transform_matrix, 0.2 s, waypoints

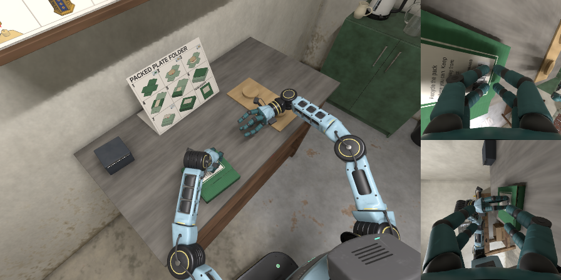R 631 -161 977, 9 96 -26, 2 -27 -96, 50, tips 18 -33 131, 19 33 131, -19 33 132, -19 -33 131. L 617 -9 873, 22 -52 -83, 32 -76 56, 5, tips 19 11 131, 19 -10 131, -19 -10 131, -19 11 131. Base. Camera 221 276 1745, 47 -31 -83, -55 -83 0
right matrix: 0.996 0.018 0.089 0.631 -0.081 -0.267 0.960 -0.161 0.041 -0.964 -0.264 0.977; gripper: 0.050; thumb: 0.018 -0.033 0.131; index: 0.019 0.033 0.131; middle: -0.019 0.033 0.132; ring: -0.019 -0.033 0.131
left matrix: 0.921 0.324 0.215 0.617 0.389 -0.762 -0.517 -0.009 -0.003 0.560 -0.829 0.873; gripper: 0.005; thumb: 0.019 0.011 0.131; index: 0.019 -0.010 0.131; middle: -0.019 -0.010 0.131; ring: -0.019 0.011 0.131
base: 0.000 0.000 0.000

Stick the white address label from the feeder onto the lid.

right matrix: 0.996 0.018 0.089 0.631 -0.081 -0.268 0.960 -0.161 0.041 -0.963 -0.265 0.976
left matrix: 0.921 0.324 0.217 0.616 0.390 -0.761 -0.518 -0.009 -0.002 0.562 -0.827 0.866; gripper: 0.006; index: 0.019 -0.011 0.132; middle: -0.019 -0.011 0.131
